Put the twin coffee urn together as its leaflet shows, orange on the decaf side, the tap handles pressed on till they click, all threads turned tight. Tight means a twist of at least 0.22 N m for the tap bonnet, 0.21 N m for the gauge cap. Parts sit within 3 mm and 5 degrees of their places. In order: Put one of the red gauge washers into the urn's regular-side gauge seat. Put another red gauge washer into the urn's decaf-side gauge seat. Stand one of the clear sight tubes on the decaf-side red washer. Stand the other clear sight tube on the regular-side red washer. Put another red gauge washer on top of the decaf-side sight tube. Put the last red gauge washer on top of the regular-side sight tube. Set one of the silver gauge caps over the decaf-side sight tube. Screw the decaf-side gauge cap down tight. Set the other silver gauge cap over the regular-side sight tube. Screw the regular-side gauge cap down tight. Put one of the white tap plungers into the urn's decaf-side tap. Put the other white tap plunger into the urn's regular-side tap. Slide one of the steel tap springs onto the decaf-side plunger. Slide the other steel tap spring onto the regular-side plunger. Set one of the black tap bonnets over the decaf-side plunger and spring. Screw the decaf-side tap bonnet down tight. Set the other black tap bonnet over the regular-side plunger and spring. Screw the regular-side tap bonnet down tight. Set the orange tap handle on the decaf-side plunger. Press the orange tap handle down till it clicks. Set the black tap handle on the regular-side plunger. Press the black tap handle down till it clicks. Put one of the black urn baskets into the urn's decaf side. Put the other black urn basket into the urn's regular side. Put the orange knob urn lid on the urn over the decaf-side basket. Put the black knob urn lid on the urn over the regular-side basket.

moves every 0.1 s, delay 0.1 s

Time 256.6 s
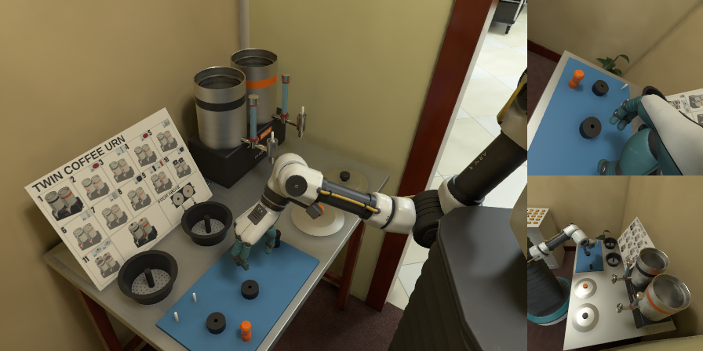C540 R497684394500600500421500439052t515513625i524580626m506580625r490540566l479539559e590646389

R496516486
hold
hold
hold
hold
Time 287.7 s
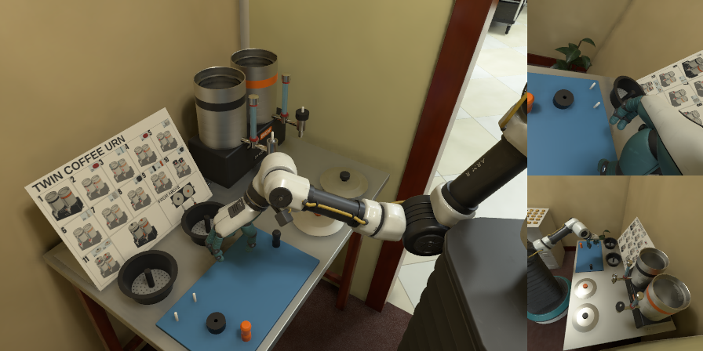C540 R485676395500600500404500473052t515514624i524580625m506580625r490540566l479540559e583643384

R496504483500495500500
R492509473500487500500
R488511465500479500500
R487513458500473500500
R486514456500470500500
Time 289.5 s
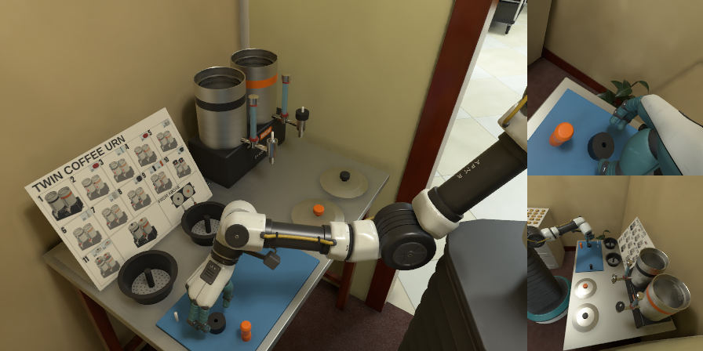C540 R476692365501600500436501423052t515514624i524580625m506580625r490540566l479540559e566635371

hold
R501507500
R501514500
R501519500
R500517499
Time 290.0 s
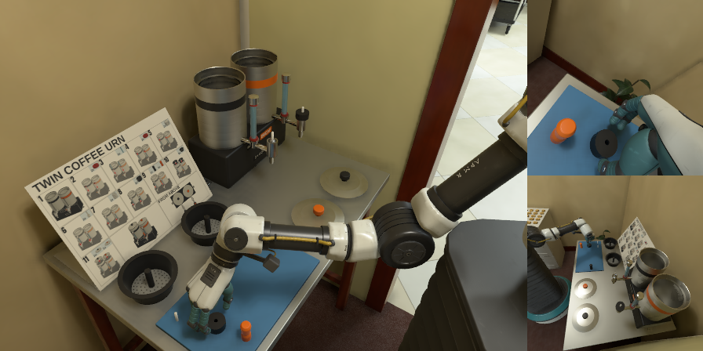C540 R476695366501600500436501423052t515514624i524580625m506580625r490540566l479540559e566635371

R501512499
hold
R501499499500500501500
hold
hold
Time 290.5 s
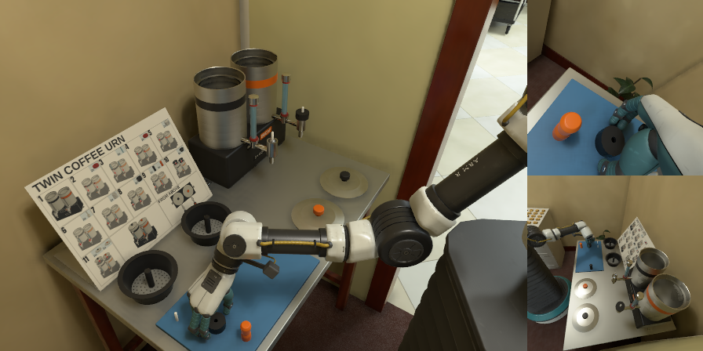C540 R476700365500600500436500423052t515514624i524580625m506580625r490540566l479540559e565635372

R501498499t500505500i500495500m500495500
hold
Ri500495500m500495500
Rt500504500i500495500m500495500
Rt500504500i500495500m500495500
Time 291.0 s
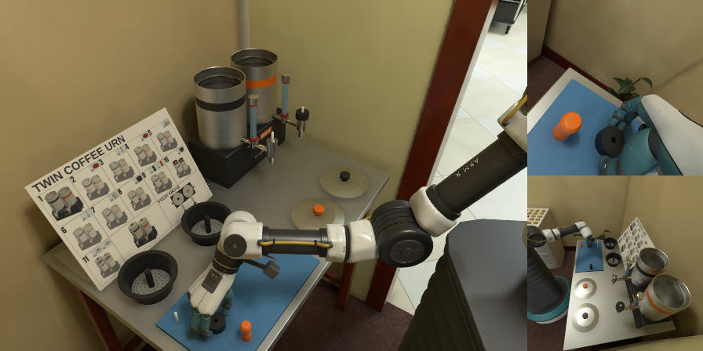C540 R476700366500600500436500423042t515518624i524575625m506575625r490540566l479540559e565635372

Rt500504500i500495500m500495500
Rt500499500i500495500m500495500
Rt501503499i500498499m500498499
Rt501510498i499497499m500497498r500500498l500500498
Rt501517497i499496499m500496498r500500497
Ri499495499m500495498l501500497
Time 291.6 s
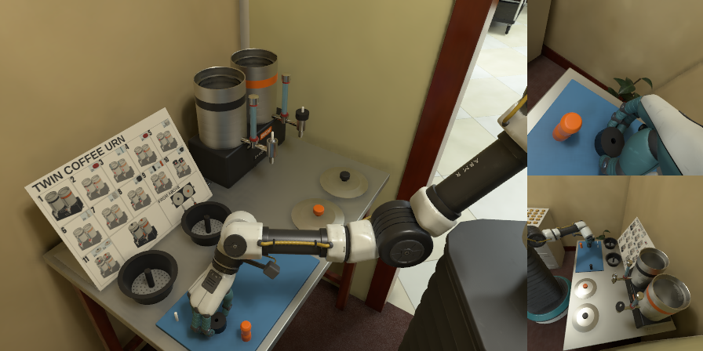C540 R476700365500600500436500423036t515519624i524571625m506571625r490540565l479540559e565635372

Ri499493498m500493498r500500497
Ri499492498r500500497l501501498
Rl500500498
Rr500500497l500500498
R501497499
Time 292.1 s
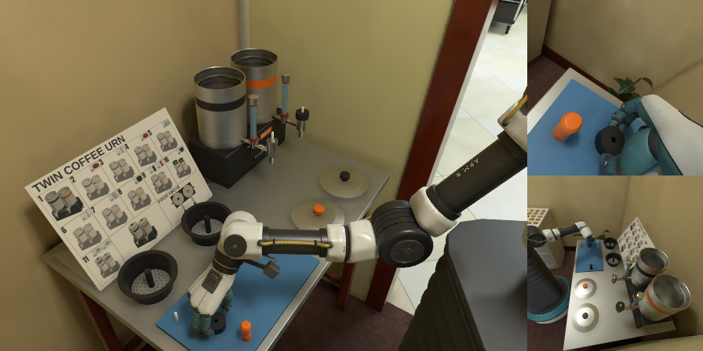C540 R476700365500600500436500423034t515522624i524571625m506571625r490540561l479540555e565635372

R502490501r500501497l500501498
R504482505500501500500
R511473517500506500500
R520468530500511500500r500501498l500501498
R528466543500519500500
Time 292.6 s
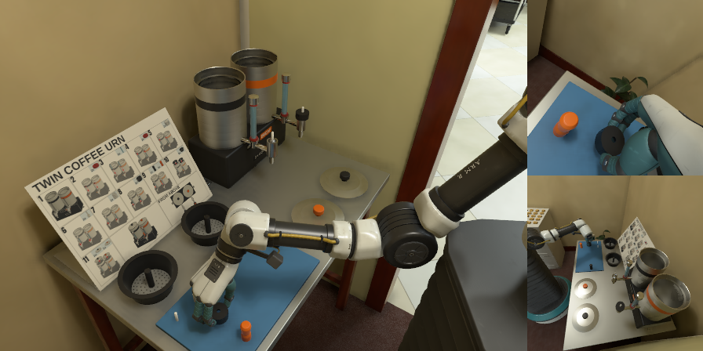C540 R478693370500600500432500426034t515522624i524571625m506571625r490541558l478541553e568637373

R531466548500525500500
R532467551500530500500i499493499r499501499
R530469550500532499500
R527471549500533499500
R524473548500533500500
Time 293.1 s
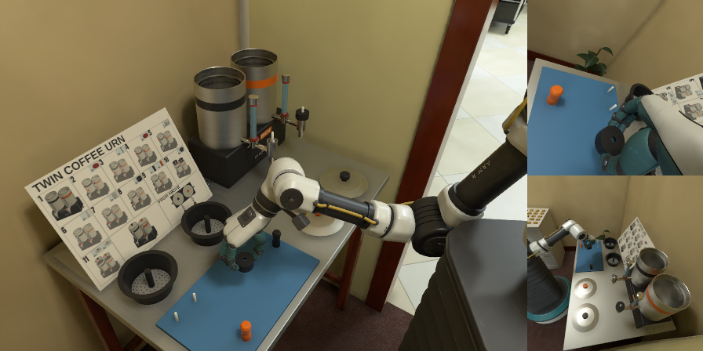C540 R493677394500600500407500463034t515522624i524571625m506571625r490542556l478542551e588645385

R521475548500534500500
R518476548500534500500
R515477548500533499500
R513477547501533499500
R511477548501533500500
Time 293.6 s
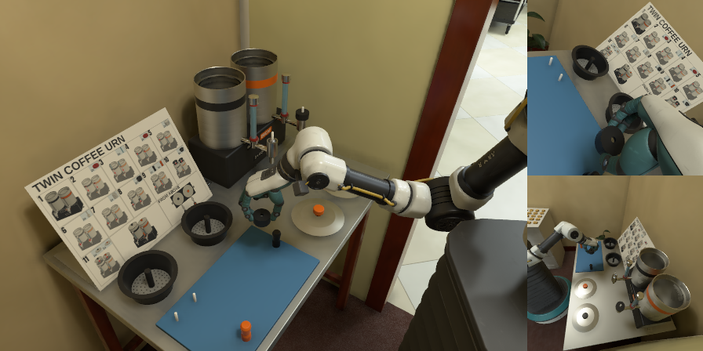C540 R502666417500600499402500518034t515522624i524571625m506571625r489542556l478542551e600644400

R510477550501534500500
R508477553500533500500
R507477555500533500500
R505477557500533500500
R505477560501532500500
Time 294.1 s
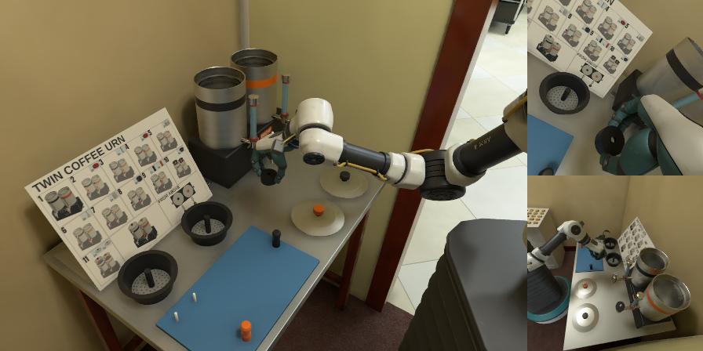C540 R506656443500600499426500568034t515522624i524571625m506571625r489542556l478542551e600637416

R504476563501530499500
R505477564501526499500
R504480561500519500500
R504486555500511500500
R503494541501505500500t499513497r500501500
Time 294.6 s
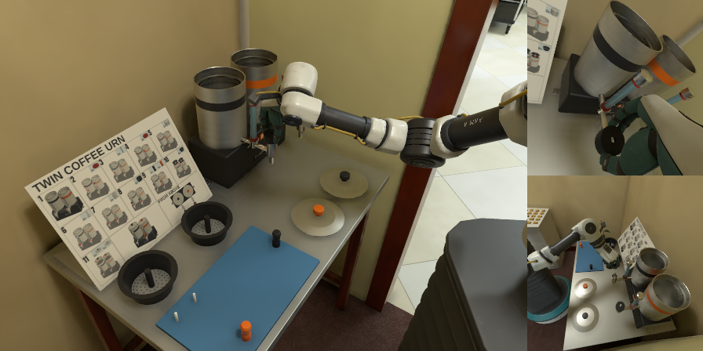C540 R508646474500600499461501592034t515522624i524571625m506571625r489542556l478542551e592625429

R503500526
R502502511
R501500503
Rt501511498i500494499m500495499
Rt501509498i500495499m500496499
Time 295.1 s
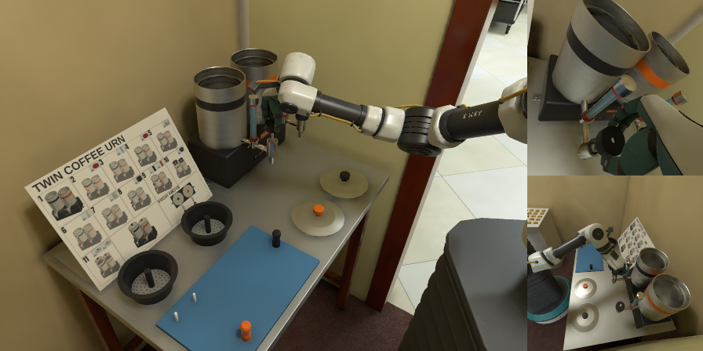C540 R509646484500600500464500593034t514521624i524571625m506571625r490543556l478542551e591620434

hold
R501499498m500495499
R501501498
R500504498
R500507499
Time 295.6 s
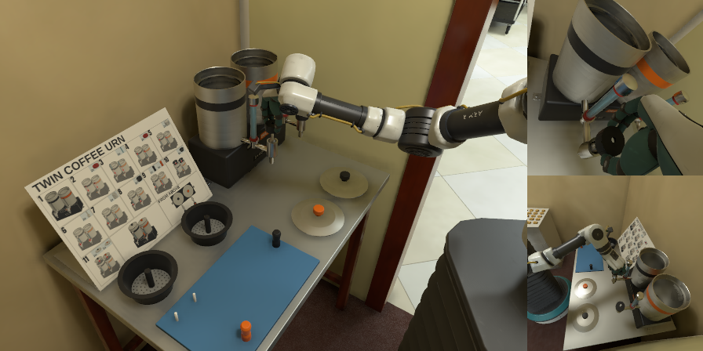C540 R509647484500600500463500593035t514521624i524571625m506571625r490543556l478542551e591620433

R500509499
R501509499
R501509499t502510499
R501508499
R501508499
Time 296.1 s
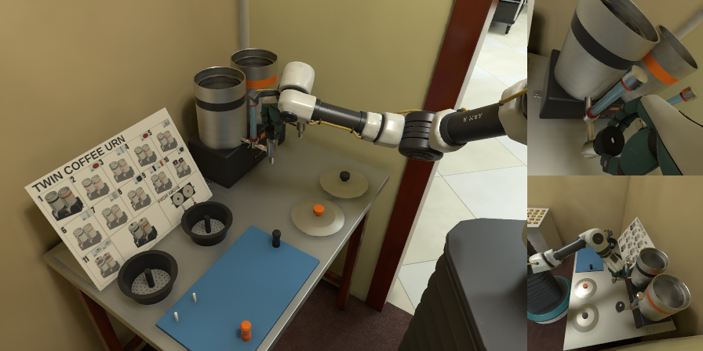C540 R509652484500600500463500593035t514521624i524571625m506571625r490543556l478542551e592622432

R500507499
R500507499
R501506498
R501504498500505500500
R501502499500513500500
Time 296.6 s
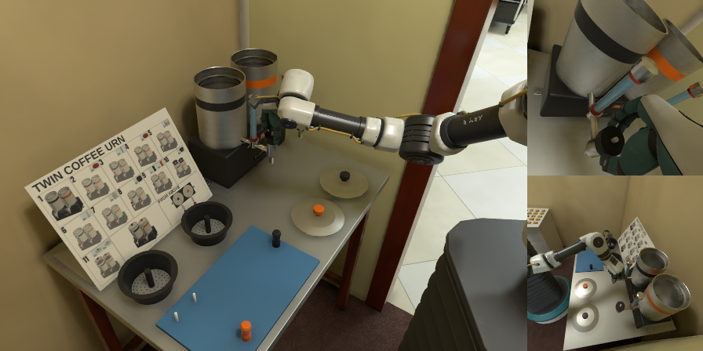C540 R509656484500600500464500593035t515521624i524571625m506571626r490543556l478542551e592623430

R500500499500523500500
R500500499500532500500t502512498i499494499m500494498
R500500498500539500500t502514497
R500500499500542500500t502515497m500494498
R500500499500540500500i499494499
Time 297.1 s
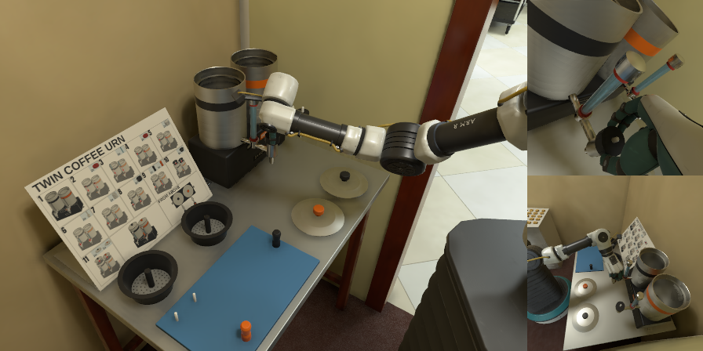C540 R509656484499600500510500599034t514521624i524571625m506570625r490543556l478542551e579624423

R500500499500537499500
R500500498500530499500
R501500498500522499500
R501500499500513500500
R501500499500506500500
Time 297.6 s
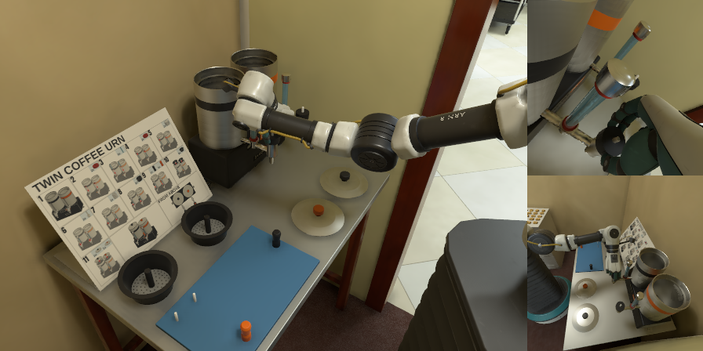C540 R509657484500600500557500582034t513521624i524570625m506571625r490543556l478542551e561616417

Rt504514497
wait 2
Rt502507499i499497499m500497499
Rt499500500i500499500m500499500
Rt499498500i500502500m500502500
Rt500496500i500504500m500504500
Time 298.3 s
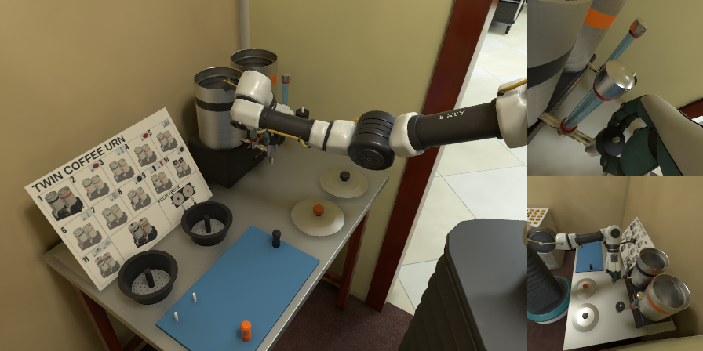C540 R509657484500600500560500580036t514520624i524571625m506571625r490543556l478542551e560614417

Rt501494500i500507500m500507500r500499502l500499501
Ri500507500m500507500r500500504l500500503
Rt501498500i500504500m500504500r500499504l500499503
Rm500501500r500498506l501498506
Rr500498505
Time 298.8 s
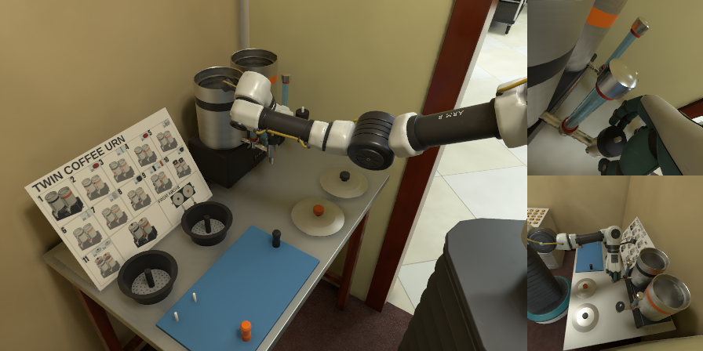C540 R508657484500600500560500580049t514514624i524579625m506579625r490543559l478541553e560614416

Rr500500503l500500503
Rr500500502l500500502
R501497499r500500502
R502497499502497502500
R503497500504492506500l501500501
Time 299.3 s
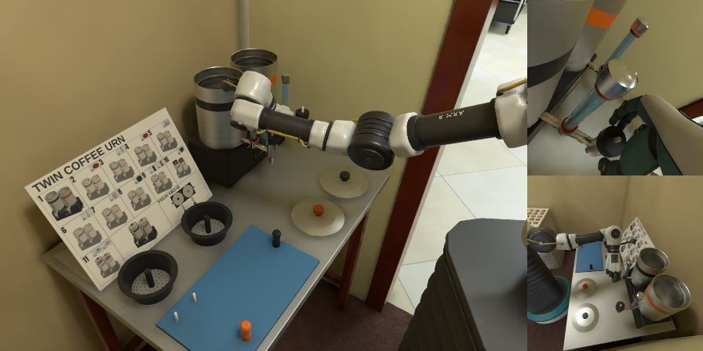C540 R508657484500600500559500580049t515515624i524579625m506579625r490541565l478539559e560614417

R505497501506487510500
R506496502507485511500
R502496506505487509500
R493497514
R491498523501498502500
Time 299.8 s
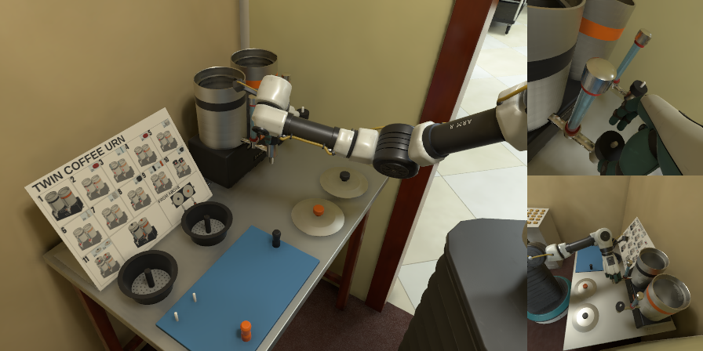C540 R509656486485599507542500591052t514512624i524579625m506579625r490541566l479539560e575624420

R498498529t502505500
R513498526t502508500
R527498517500500500500t500509500
R533498501t497509500
R531499484t493505500
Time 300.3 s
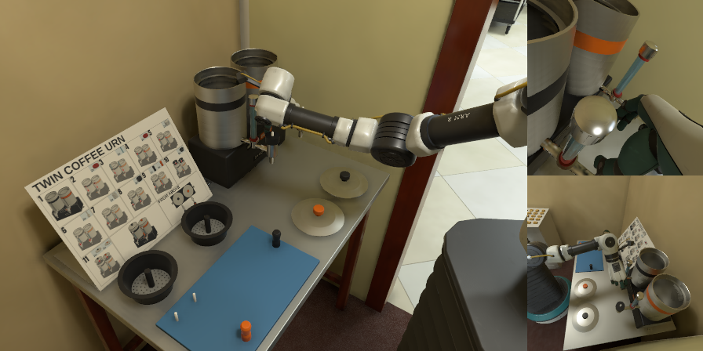C540 R511656497484598508542500591046t522518624i524579625m506579625r490541566l479539560e575620425

R517499472t492500500
R500499468t493496500
R485499475t497495500
R475500485t500493500
R472500499t503493500
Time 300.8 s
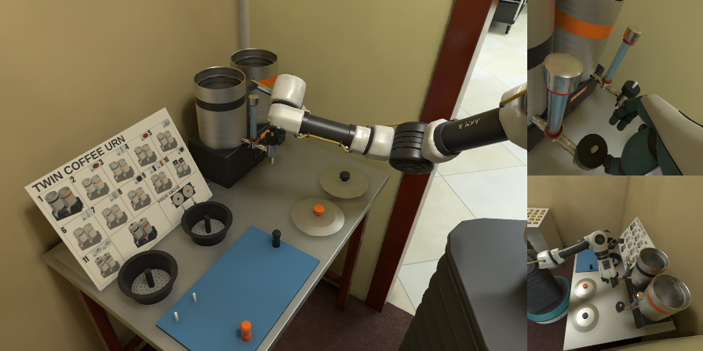C540 R515656486484598507542500591043t509521624i524579625m506579625r490541566l479539560e585625425

R473500512t507494501
R484499523t509499501
R498498529t508503501
R514498525t505506500
R528497515t503508500
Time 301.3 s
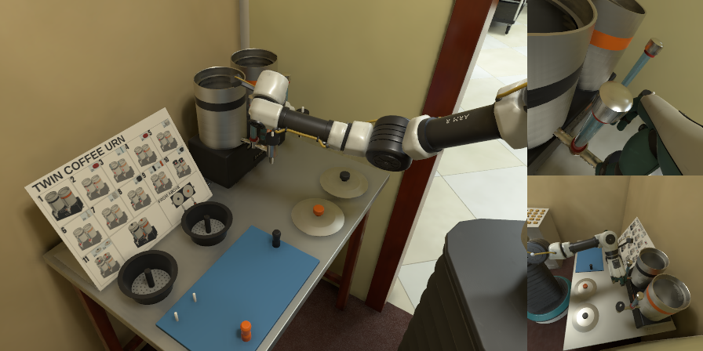C540 R507657494484599507541500591055t517509625i524579625m506579625r490541566l479539560e572620422

R532498500t499508499
R529498484t495506500
R516499472t493501500
R501500468t491496501
R486501473t493492501
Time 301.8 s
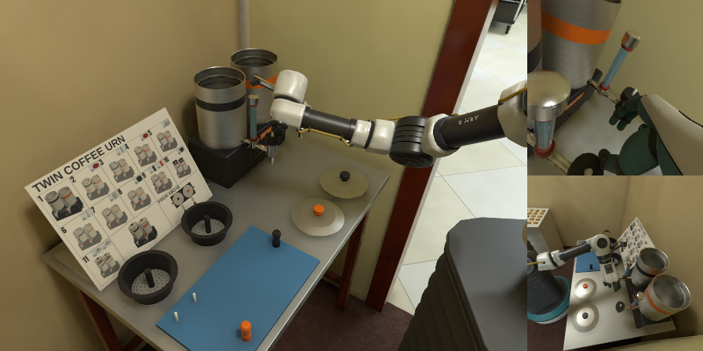C540 R518656492484598508542500591038t518525623i524579625m506579625r490541566l479539560e586623428

R475501483t496488501
R475500492t501488501
R483500497t507490501
Rt508496501
Rt505500500
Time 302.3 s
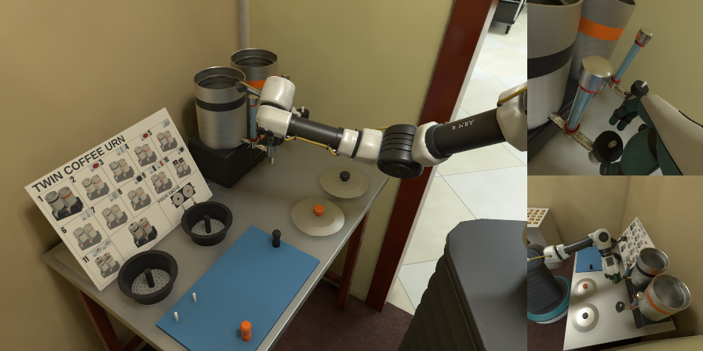C540 R509657486484599507541500591052t512512624i524579625m506579625r490541566l479539560e578625421

Rt502503500
Rt501504500
Rt500504500
R501497498t500505500
R502497498
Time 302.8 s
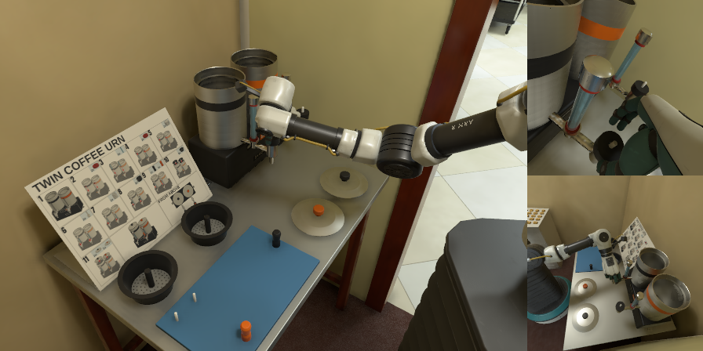C540 R510657486484598507542500591051t515513625i524579625m506579625r490541566l479539560e577625421

Rt499505500
hold
hold
R496498506t499505499
R491498513
R491498519
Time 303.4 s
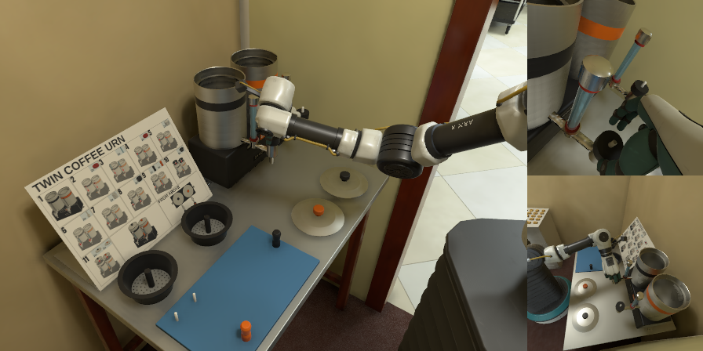C540 R509657486484599507542500591051t515513625i524579625m506579625r490541566l479539560e577624421

R497498522t501509499
R507497522t501510499
R516497519t499510499
R524498511t497509499
R527498502t495505500
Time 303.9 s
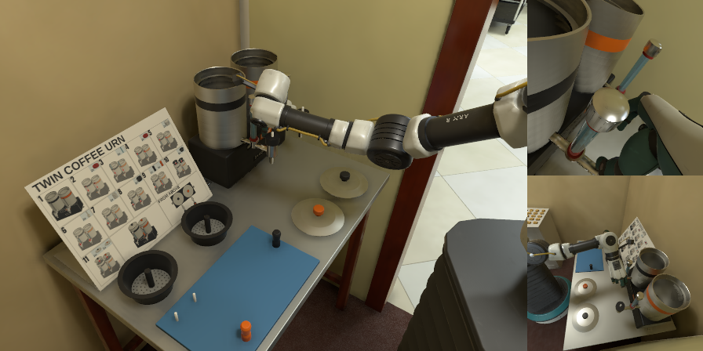C540 R508657496484598507542500591047t519517624i524579625m506579625r490541566l479539560e573620424

R524499490t494501500
R518498483t496498501
R509499478t500495501
R501498477t501493501
R492499479
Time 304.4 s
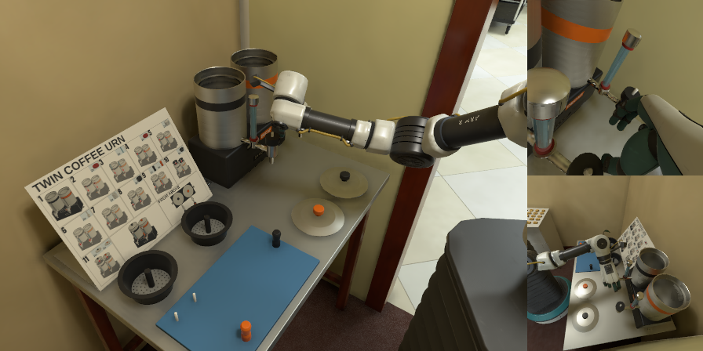C540 R518657492484598508542500591043t513520624i524579625m506579625r490541566l479539560e586624428

R485499483t502495500
R480499490t503495500
R478498497t505495500
R479498505t506497500
R482499512t507500500
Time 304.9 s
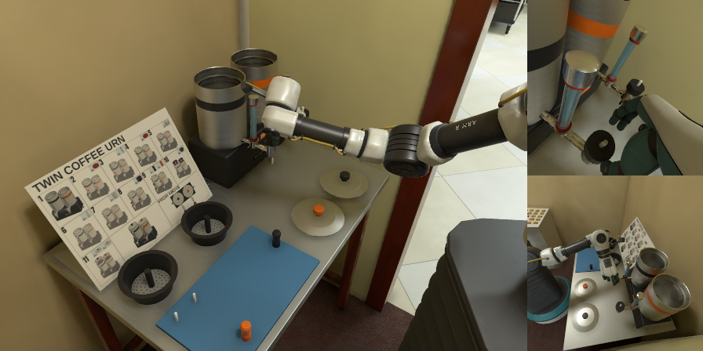C540 R512657485484599507541500591051t511513624i524579625m506579625r490541566l479539560e580625422

R489498518
R497498521t504505500
R507498521t501505500
R515497517t499506501
R522498510t498505501
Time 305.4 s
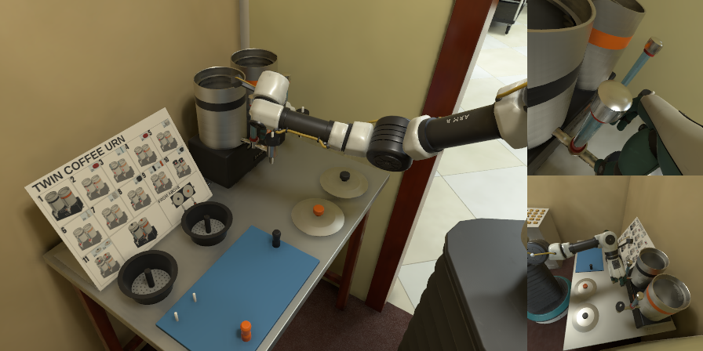C540 R507657494484599507542500591051t519512624i524579625m506579625r490541566l479539560e572620423

R525498501t495505500
R525499490t493503500
R520499482t492499500
R510500477t492496500
R501500475t494494500
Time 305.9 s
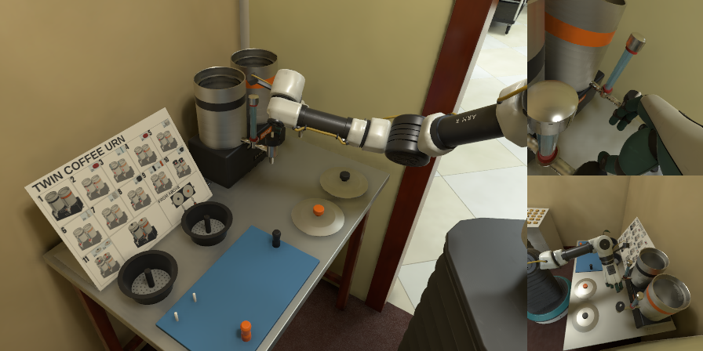C540 R516657495484598507542500591042t519522624i524579625m506579625r490541566l479539560e585623428

R492499478t498495500
R485498483t501495500
R481499491t503497500
R479498497
R481498505t506499500
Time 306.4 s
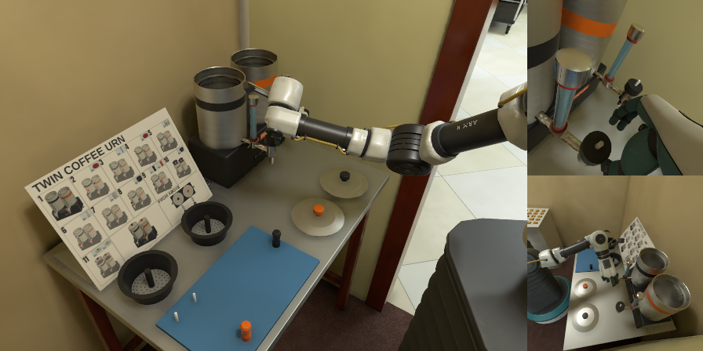C540 R514657486484599507542500591049t510515624i524579625m506579625r490541566l479539560e582626423

R483498512t507501500
R490498519t507503500
R497498522t506506500
R507498521t503507500
R515497517t500506500
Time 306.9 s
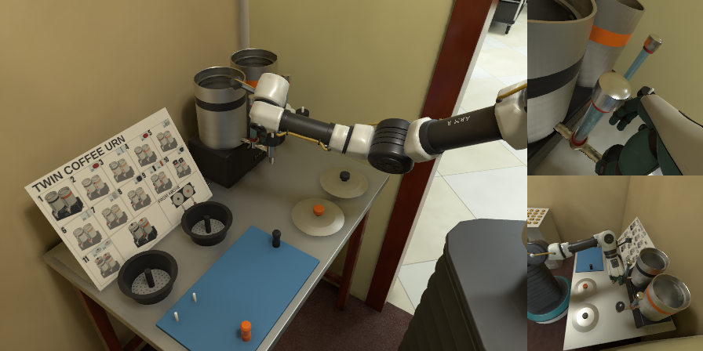C540 R506657492484599507541500591052t518512624i524579625m506579625r490541566l479539560e572621422

R523497510t498506500
R526498501t495503500
R524499490t493501500
R519499482t492498500
R510499477t493495500
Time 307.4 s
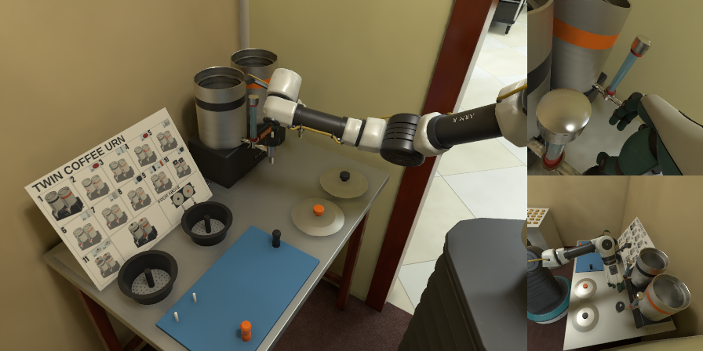C540 R516657496484598508542500591042t519521624i524579625m506579625r490541566l479539560e582622428

R501498476t496494500
R492499479t499494500
R485499483t501495501
R481499489t502496501
R479498494t504497501
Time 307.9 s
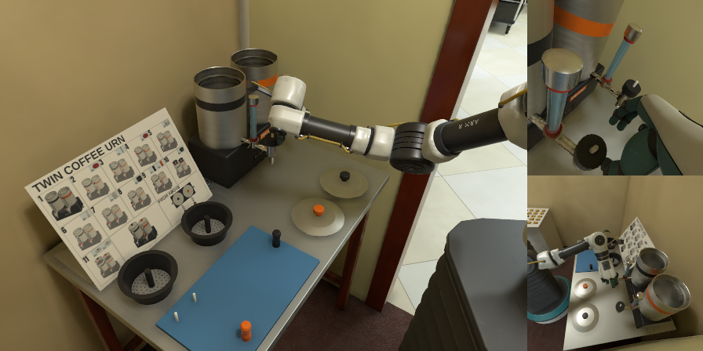C540 R516657486484598507542500591048t511516624i524579625m506579625r490541566l479539560e584626425

R486498497t504499500
R494498499t504501500
R500498499t501502500
Rt500502500
hold
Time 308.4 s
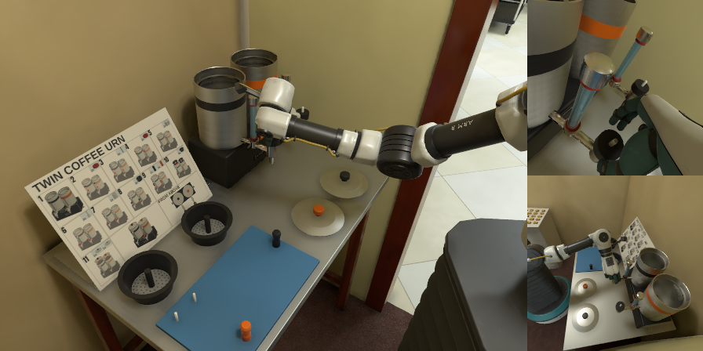C540 R510657485484599507542500591050t515513625i524579625m506579625r490541566l479539560e578625421

R501498499500493499500t500502500
R500498499499479496500
R499498498498467493500
R499499497499459491500
R498499497500458491500
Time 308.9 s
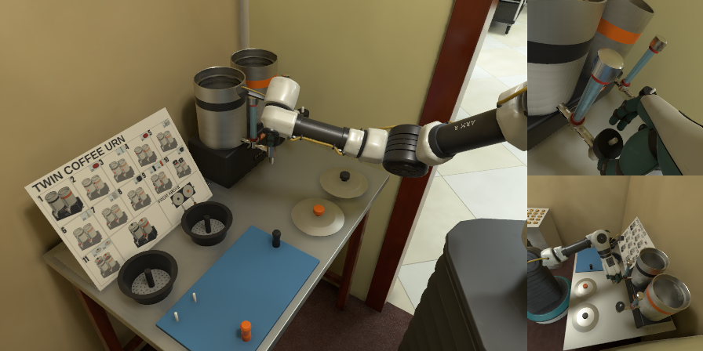C540 R509657485488599502519500598049t515515625i524579625m506579625r490541566l479539560e582625424

R498499496501459491500
R498498496501469494500
R499498497501484497500
hold
hold
